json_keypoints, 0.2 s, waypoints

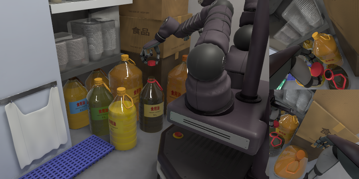R 449 -470 559, 0 0 -100, 99 -17 0, 114, tips 15 -24 137, 21 109 141, 4 109 141, -13 110 136, -28 111 118. L 593 -228 456, 0 0 -100, -93 -36 0, 41, tips 15 -11 139, 23 -67 141, 6 -67 140, -9 -36 58, -23 -36 52. Camera -244 869 912, 60 -68 -42, -75 -66 -2
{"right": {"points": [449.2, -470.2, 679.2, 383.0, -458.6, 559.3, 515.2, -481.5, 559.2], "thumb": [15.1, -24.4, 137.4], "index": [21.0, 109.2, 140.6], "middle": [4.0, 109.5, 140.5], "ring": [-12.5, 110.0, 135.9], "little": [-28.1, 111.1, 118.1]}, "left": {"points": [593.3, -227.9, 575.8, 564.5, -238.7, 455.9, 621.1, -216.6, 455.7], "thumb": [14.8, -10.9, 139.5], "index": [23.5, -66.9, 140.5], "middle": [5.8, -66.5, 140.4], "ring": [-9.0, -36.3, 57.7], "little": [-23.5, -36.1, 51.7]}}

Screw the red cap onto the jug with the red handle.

{"right": {"points": [449.4, -470.1, 679.1, 383.2, -458.5, 559.1, 515.4, -481.5, 559.0]}, "left": {"points": [594.2, -227.4, 563.7, 572.3, -235.5, 443.8, 614.9, -218.9, 443.7], "thumb": [15.9, -22.9, 137.7], "index": [22.7, -60.4, 138.5], "middle": [5.9, -60.7, 138.4], "ring": [-9.0, -36.4, 57.7], "little": [-23.5, -36.1, 51.8]}}
